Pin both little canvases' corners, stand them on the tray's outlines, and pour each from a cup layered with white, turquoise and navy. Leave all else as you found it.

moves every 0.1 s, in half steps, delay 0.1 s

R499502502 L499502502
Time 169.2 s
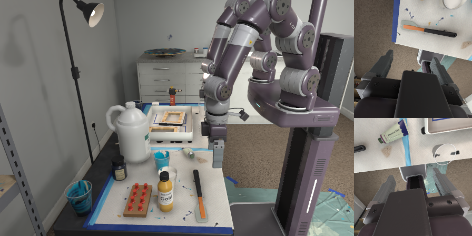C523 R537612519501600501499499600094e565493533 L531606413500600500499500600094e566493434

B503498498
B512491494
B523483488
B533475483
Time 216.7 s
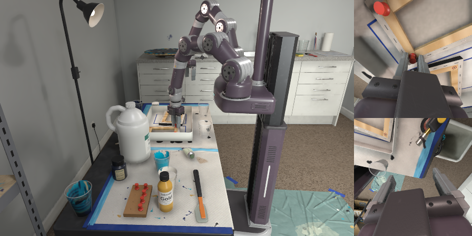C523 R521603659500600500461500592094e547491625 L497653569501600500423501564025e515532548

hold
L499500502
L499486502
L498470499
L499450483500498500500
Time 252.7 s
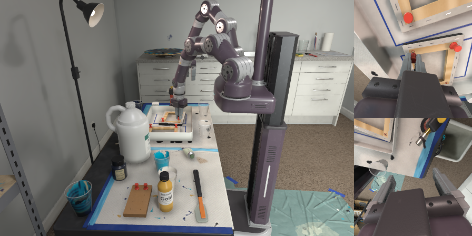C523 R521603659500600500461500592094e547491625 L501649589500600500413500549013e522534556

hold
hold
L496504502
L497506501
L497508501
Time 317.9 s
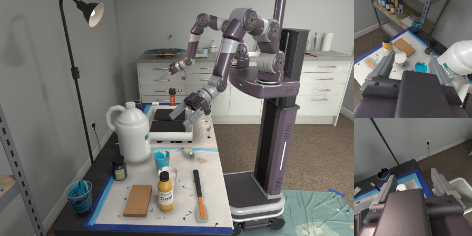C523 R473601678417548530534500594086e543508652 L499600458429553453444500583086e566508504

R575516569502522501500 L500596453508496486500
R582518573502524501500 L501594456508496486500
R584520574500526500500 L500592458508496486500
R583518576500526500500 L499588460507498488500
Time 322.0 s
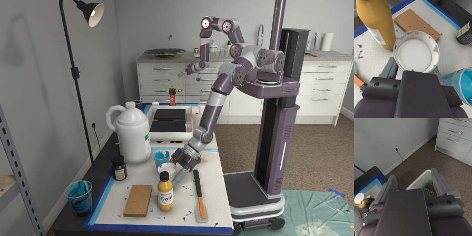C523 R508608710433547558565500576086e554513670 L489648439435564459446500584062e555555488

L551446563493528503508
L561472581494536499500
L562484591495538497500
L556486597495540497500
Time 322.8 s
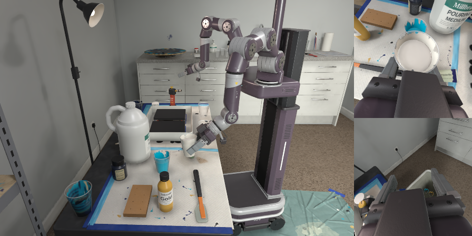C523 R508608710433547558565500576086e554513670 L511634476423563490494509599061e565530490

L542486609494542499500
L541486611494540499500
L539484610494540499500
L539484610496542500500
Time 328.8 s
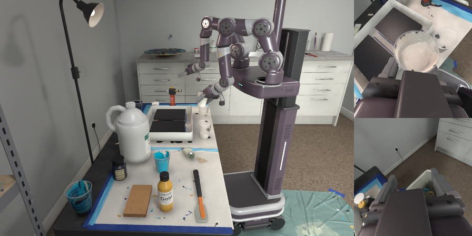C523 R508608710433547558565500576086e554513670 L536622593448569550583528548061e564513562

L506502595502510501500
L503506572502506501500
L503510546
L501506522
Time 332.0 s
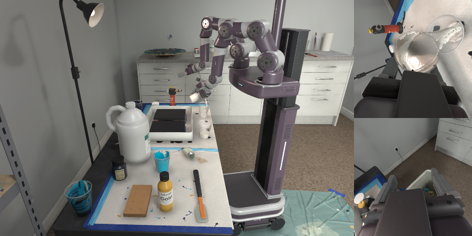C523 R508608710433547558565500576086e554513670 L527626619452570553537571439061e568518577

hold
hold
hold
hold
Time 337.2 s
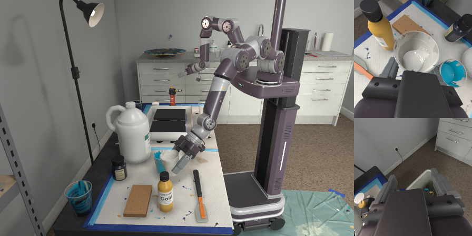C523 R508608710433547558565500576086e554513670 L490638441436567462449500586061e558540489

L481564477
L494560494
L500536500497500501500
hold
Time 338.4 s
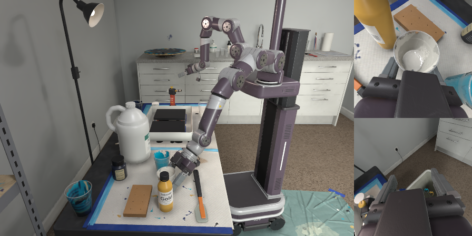C523 R508608710433547558565500576086e553513670 L488653437438567459445500583061e556560488

hold
hold
hold
hold
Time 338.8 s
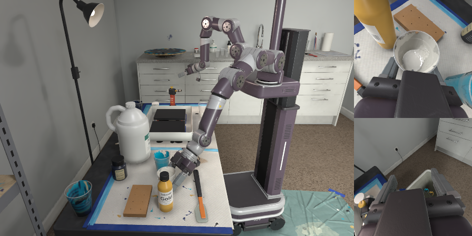C523 R508608710433547558565500576086e554513670 L488653437438567459445500584061e556560488

hold
L500502500500500500500
hold
hold
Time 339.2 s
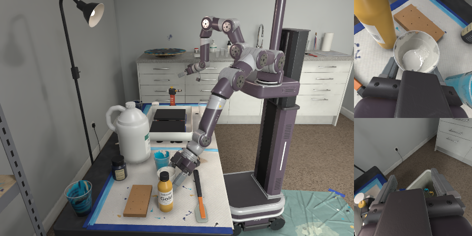C523 R508608710433547558565500576086e554513670 L488653437438566459445500584061e556560488

hold
hold
L502502501500500500525
hold
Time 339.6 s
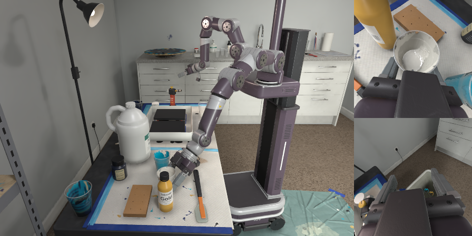C523 R508608710433547558565500576086e554513670 L488653437438566459445500584062e556560488

hold
hold
L505496503
L514486508
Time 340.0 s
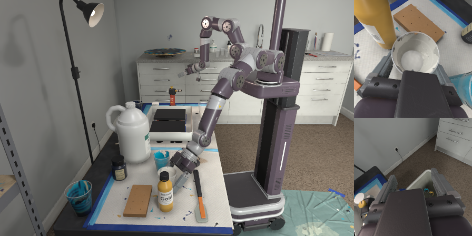C523 R508608710433547558565500576086e554513670 L488653437438567459445500583086e556560489

L522468513
L532444521503500499500
L533422527503502499500
L526412534501510498500
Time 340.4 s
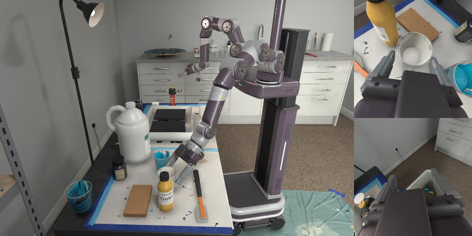C523 R508608709433547558565500576086e553513670 L493644441438567459445500584086e557549489

L513416548501524494500
L494438569502542492500
L483466583504556489500
L480494588504562489500
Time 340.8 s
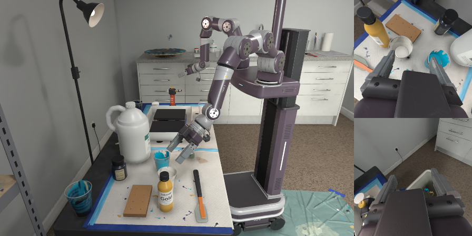C523 R508608710433547558565500576086e553513670 L494627456433571479471501596086e560527491

L485512580503556488500
L490518559502542492500
L493514538500526496500
L499508518501512498500
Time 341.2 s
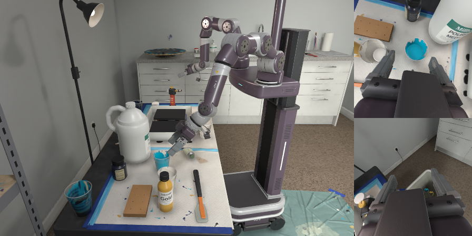C523 R508608710433547558565500576086e554513670 L491629468434575501501500600086e558527491

hold
hold
hold
hold
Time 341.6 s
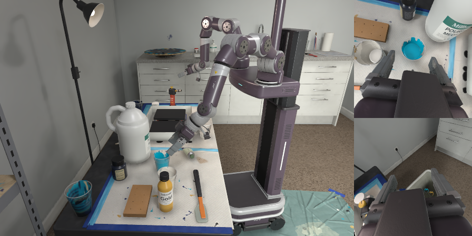C523 R508608710433547558565500576086e554513670 L491630469434575503504500600086e557527491

hold
L501500503
hold
hold
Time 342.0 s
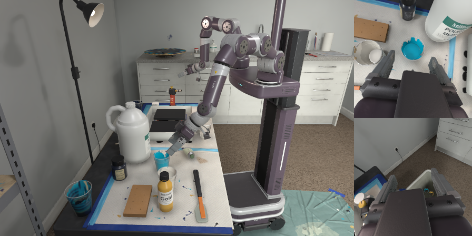C523 R508608710433547558565500576086e554513670 L491630470434575503504500600086e557527491

hold
L497520501499500502500
L490540501500500504500
L483562501500500507500
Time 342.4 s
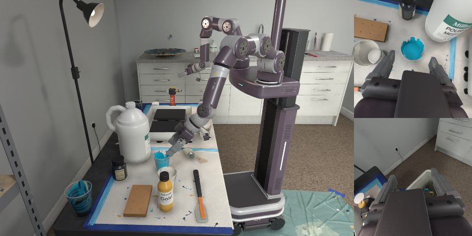C523 R508608710433547558565500576086e554513670 L490632470434575503504500600086e557529491

L477576503501500510500
L475574503500500507500
L473564502500500504497
L474548501498500503496
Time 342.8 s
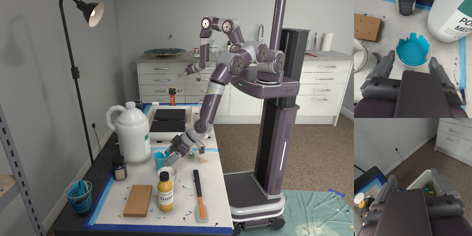C523 R508608709433547558565500576086e554513670 L485648470430572504505500600086e554545490

L477534500499498502500
L486518501500498500497
hold
L503502499499500502497
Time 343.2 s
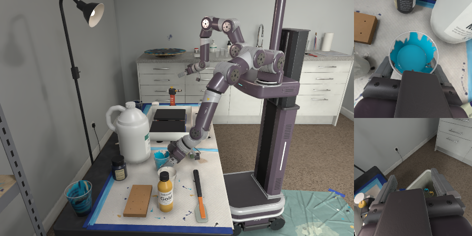C523 R508608710433547558565500576086e554513670 L480654471430571503504500600079e551555491

hold
L501500498500500500497
L500500500
L502502501500500500497
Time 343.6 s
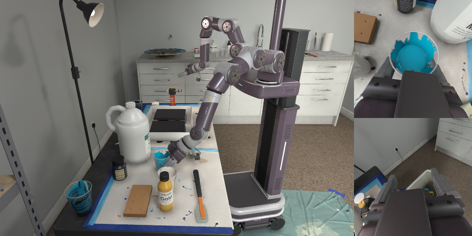C523 R508608710433547558565500576086e554513670 L481654471430571503504500600073e552555491

hold
L500502500500500500497
hold
L503500499500500500497
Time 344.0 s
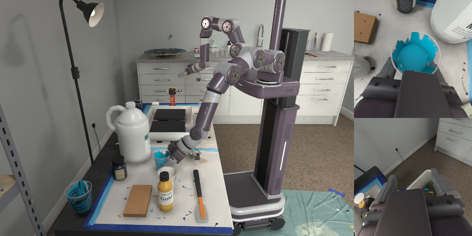C523 R508608710433547558565500576086e554513670 L480654471430571503504500600067e551555491

L503500499
hold
L500500500500500500497
hold
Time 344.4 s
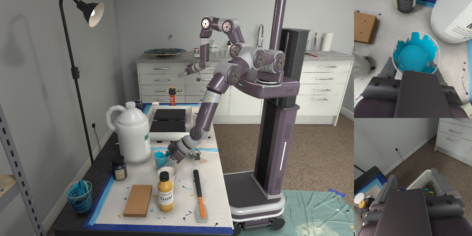C523 R508608710433547558565500576086e554513670 L481654471430571503504500600064e552555491

L502498501
L502482501
L503464502500502500500
L515444521497510498500
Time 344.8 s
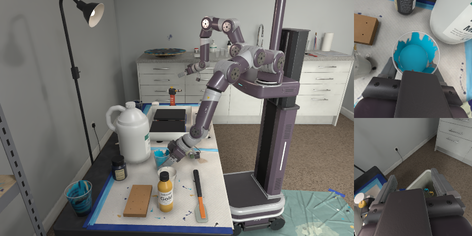C523 R508608710433547558565500576086e554513670 L481650471430571503505500600064e552550491

L531434542490520497500
L547448566487532494500
L560470583484542492500
L565482590481546493500
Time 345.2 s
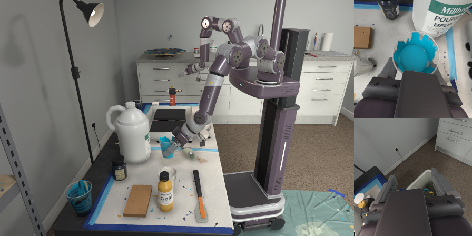C523 R508608710433547558565500576086e553513670 L489639481433574510523508597064e553537494

L566484591480546495500
L566484591480546495500
L566484591480546498500
L566486591481546500500
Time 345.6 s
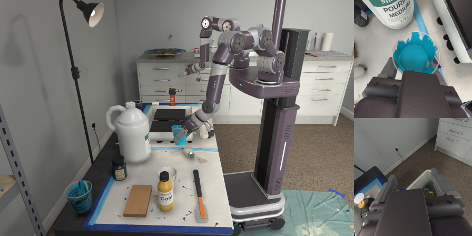C523 R508608710433547558565500576086e553513670 L504634503442579520557523579064e557523503

L565486590480546502500
L565484590479548504500
L565484590481548505500
L566484589482546506500
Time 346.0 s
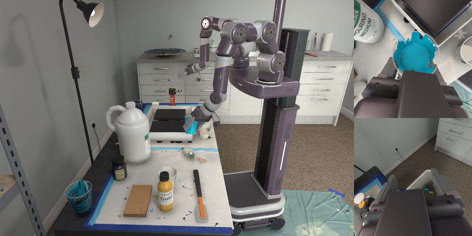C523 R508608710433547558565500576086e553513670 L517631520447581525577534554064e560517510

L562484584484542507500
L547488566487532506500
L532494543492522505500
L517498522496514502500
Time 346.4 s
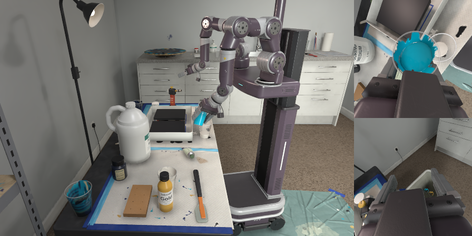C523 R508608710433547558565500576086e553513670 L529627537451582530587543526064e565511522

hold
hold
hold
hold
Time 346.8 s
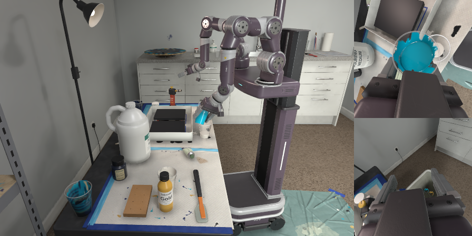C523 R508608710433547558565500576086e554513670 L529627538452582531587543523064e566511522

hold
hold
hold
hold
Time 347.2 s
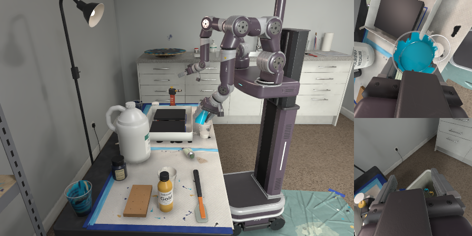C523 R508608710433547558565500576086e554513670 L529627538452582531587543523064e566511522

hold
L497504493495508501500
L493504489487518502500
L486504492480530506500
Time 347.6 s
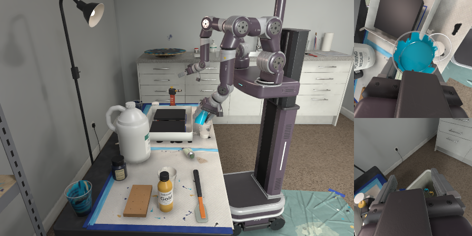C523 R508608710433547558565500576086e554513670 L528628537453583530588544515064e565511522

L481502500476540513500
L481498508475544518500
L483494513479542520500
L485492517482538522500
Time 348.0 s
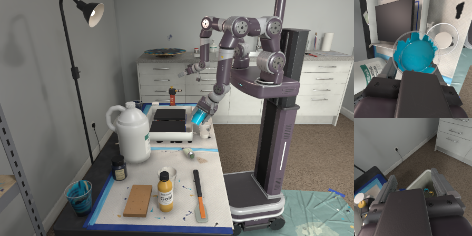C523 R508608710433547558565500576086e554513670 L524627537453583530583553483064e566512523

L488494516486536524500
L492496516487532525500
L493498515487528525500
L494500513489524522500
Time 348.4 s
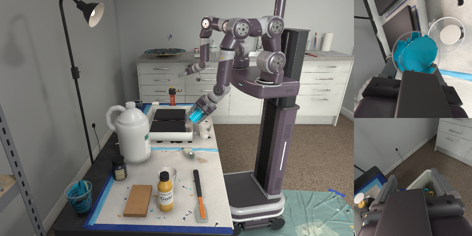C523 R508608710433547558565500576086e554513670 L522626541447577534564563456064e567514525

L498500511493518519500
L500500507495514516500
L501502505497512512500
L501502503498506508500
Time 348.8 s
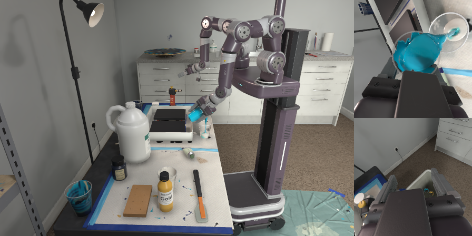C523 R508608710433547558565500576086e554513670 L521626544441571538547569444064e569517525

hold
hold
L502502501
hold
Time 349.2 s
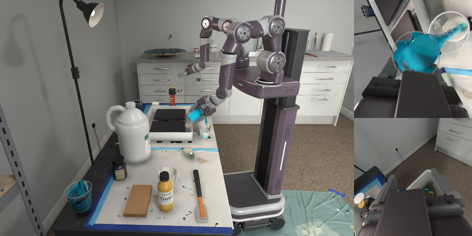C523 R508608710433547558565500576086e554513670 L521626544440571538546569443064e569518525

L501502498502498497500
L503502490508486484500
L507502481513470471500
L513504475518456462500
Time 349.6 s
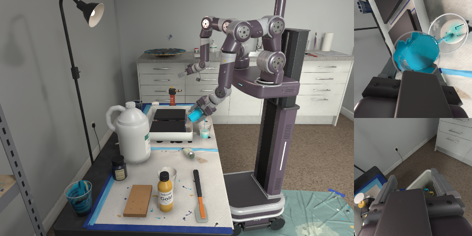C523 R508608710433547558565500576086e554513670 L521626542444574536556566450064e569516525

L519508472526444457500
L528510470532432459500
L534510474536426463500
L539500482542424469500
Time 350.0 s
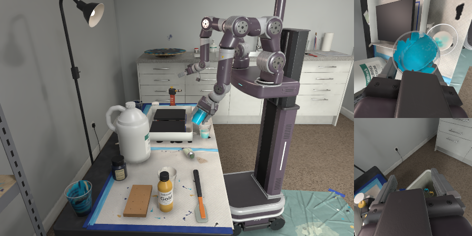C523 R508608710433547558565500576086e554513670 L526627536454583529587549497063e566511523

L539492489542426476500
L529492494532446486500
L515492502518472494500
L506492518508490498500
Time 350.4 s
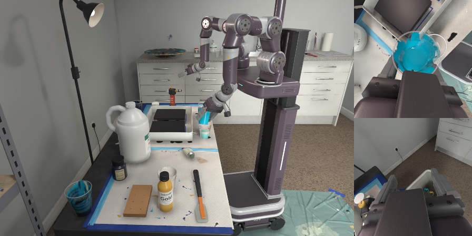C523 R508608710433547558565500576086e554513670 L533626534452583530582530549063e566509519

L502490536503500499500
L502490567500506500500
L503494593500510500500
L503498604500512500500
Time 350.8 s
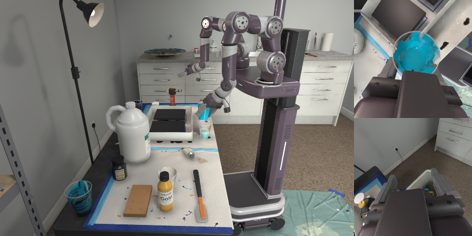C523 R508608710433547558565500576086e554513670 L533623545453583531582528549063e566507526

L503500607502512501500
L505500608503512499500
L503498607503512499500
L503498607502514501500
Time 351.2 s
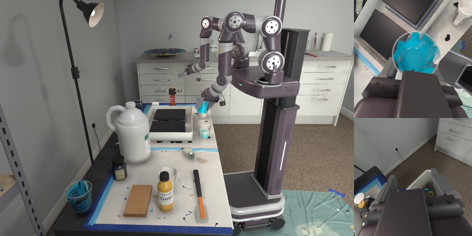C523 R508608710433547558565500576086e553513670 L534623571456583535587528541063e567507549

L505500608502514501500
L505500608503512499500
L503498607503512499500
L503500607502512501500
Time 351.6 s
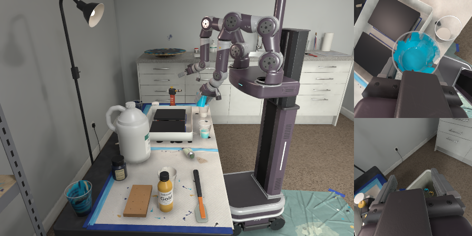C523 R508608710433547558565500576086e553513670 L534623592459583539590528535063e570507561

L503504600502510501500
L502508574
L502510548503504499500
L500506523
